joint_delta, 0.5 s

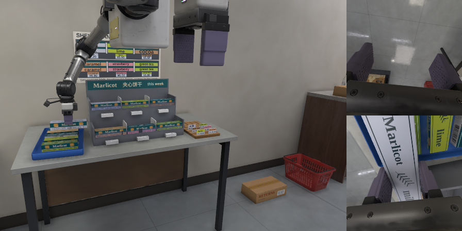R joints 40 63 -98 110 42 -54 -112, 289 -336 166, 1 0 -100, -4 -100 0, 45. L joints 91 33 91 124 90 88 23, 48 623 525, 0 0 -100, 0 -100 0, 94. Torso joints 626. Base. Camera 245 996 529, -37 -89 -25, -92 38 3

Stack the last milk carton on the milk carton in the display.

R491693488657486526454494 L500500500501501500500500 B500500500
